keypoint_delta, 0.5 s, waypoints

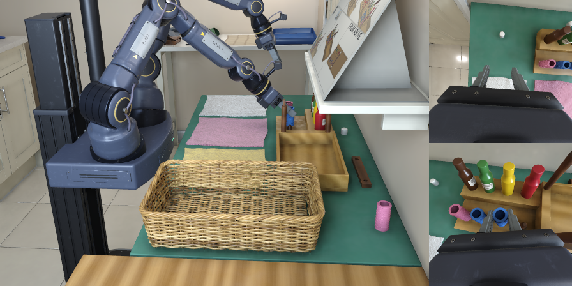R 232 532 1515, 73 68 10, 15 -1 -99, 30. L 227 437 1817, 42 91 -5, -12 0 -99, 49. Base. Camera 611, -1 39 92, 100 4 0

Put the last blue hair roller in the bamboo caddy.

R500517500501500495499500504 L500500500 B500500500
